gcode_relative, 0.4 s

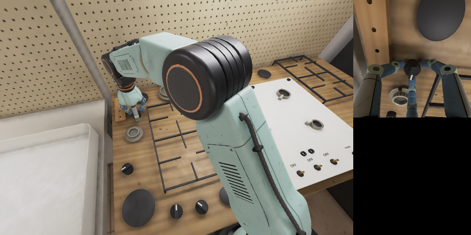R 515 242 841, 0 0 -100, -42 -91 0, 41, tips 0 -27 146, 25 15 146, -25 14 147. Base. Head -17 53. Camera 65 188 1349, 58 -18 -79, -30 -96 0

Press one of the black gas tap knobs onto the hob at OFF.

G91 G1 X0.5 Y0.1 Z-2.5 A0.0 B0.0 C0.0 S17.4
M100 (thumb) 0.0 13.1 -5.3
M100 (index) -14.9 -9.2 -8.2
M100 (middle) 15.8 -9.1 -8.2
